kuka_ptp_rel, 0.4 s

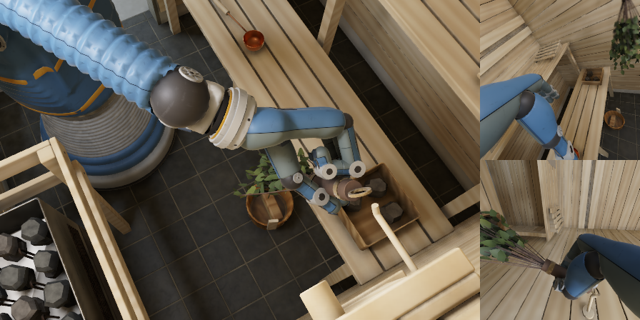R joints 152 4 -13 71 50 -22 -119, 935 -441 1205, 67 -50 -55, 63 78 5, 0, tips 29 61 196, 32 82 197, 11 72 101, -19 69 90. L joints 153 30 59 109 107 67 -110, 590 108 1087, 0 0 -100, -100 0 0, 154, tips 26 17 196, 37 -167 198, 7 -168 200, -22 -169 194. Torso joints 45. Camera 840 -692 1903, -11 36 -93, 96 29 0

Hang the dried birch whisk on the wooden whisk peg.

R: PTP_REL {A1 -0.60, A2 -0.34, A3 -1.32, A4 -2.59, A5 -0.95, A6 -2.18, A7 2.08}
